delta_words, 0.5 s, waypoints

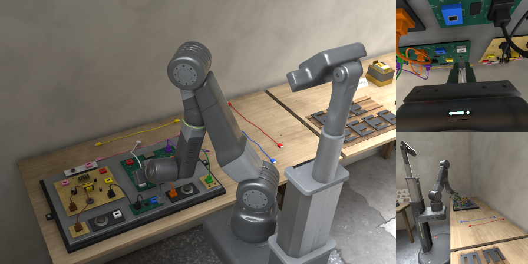R -169 1109 1206, -36 67 65, -88 0 -48, 15. Base. Camera 1206, 1 61 80, 100 -2 0

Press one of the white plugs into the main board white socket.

R right 0 close 15 B500500500
